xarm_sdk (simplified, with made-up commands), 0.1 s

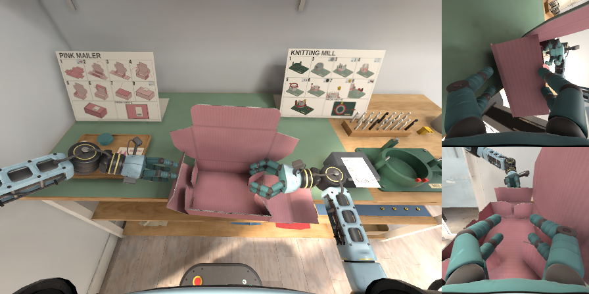R 386 -104 897, 6 99 -9, 100 -5 2, 44, tips 18 -30 131, 19 30 131, -19 30 131, -19 -30 131. L 406 167 895, 12 -84 -53, -29 -54 79, 70, tips 18 43 131, 19 -43 131, -19 -43 131, -19 54 130. Base. Head 0 51. Camera 126 1 1372, 63 0 -78, 0 -100 0
right.set_servo_cartesian([385.9, -103.6, 897.3, 170.6, -84.5, 96.3])
right.set_gripper_position(336)
right.move_thumb(18.3, -30.1, 131.2)
right.move_index(18.6, 30.3, 130.8)
right.move_middle(-18.6, 30.1, 130.8)
right.move_ring(-18.6, -29.8, 131.3)
left.set_servo_cartesian([406.1, 167.0, 895.4, 124.0, -18.1, -3.4])
left.set_gripper_position(533)
left.move_thumb(18.1, 43.2, 130.9)
left.move_index(18.6, -43.0, 131.1)
left.move_middle(-18.6, -43.2, 131.3)
left.move_ring(-18.6, 53.9, 129.9)
base.move(0.0, 0.0, 0.0)
head.move(0.1, 50.9)

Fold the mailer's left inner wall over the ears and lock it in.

right.set_servo_cartesian([386.3, -102.9, 894.1, 178.8, -85.0, 88.2])
right.set_gripper_position(340)
right.move_thumb(18.3, -30.3, 131.2)
right.move_index(18.6, 30.6, 130.9)
right.move_middle(-18.6, 28.9, 130.9)
right.move_ring(-18.6, -29.1, 131.3)
left.set_servo_cartesian([410.3, 149.7, 890.6, 128.3, -19.9, -3.3])
left.set_gripper_position(542)
left.move_thumb(18.1, 43.7, 130.9)
left.move_index(18.6, -43.8, 131.1)
left.move_middle(-18.6, -44.1, 131.3)
left.move_ring(-18.6, 39.7, 132.0)
base.move(-0.1, 0.1, 0.0)
